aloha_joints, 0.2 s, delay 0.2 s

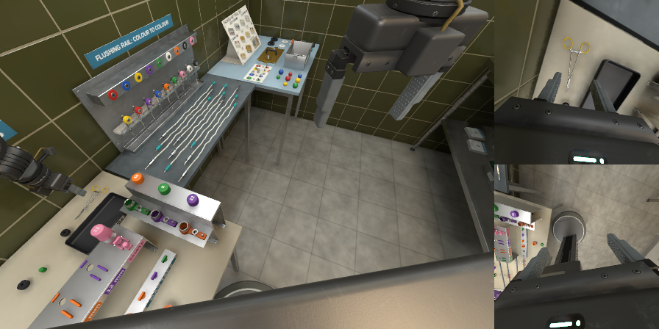R joints 145 34 -89 129 -84 55 -172, 327 -205 523, 0 0 -100, 0 -100 0, 110. L joints 82 60 -102 71 -61 3 -97, 551 546 101, 16 -6 -99, -33 -94 0, 56. Torso joints 828. Base. Camera 124 -11 697, 61 -9 -79, -14 -99 0
[1.437, 1.043, -1.786, 1.246, -1.068, 0.060, -1.685, 0.51, 2.527, 0.602, -1.551, 2.252, -1.468, 0.962, -2.999, 1.00, 0.828, 0.000, 0.000, 0.000]

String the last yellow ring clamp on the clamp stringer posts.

[1.423, 0.965, -1.811, 1.143, -1.091, 0.084, -1.708, 0.55, 2.526, 0.602, -1.553, 2.250, -1.470, 0.961, -3.002, 1.00, 0.828, 0.000, 0.000, 0.000]
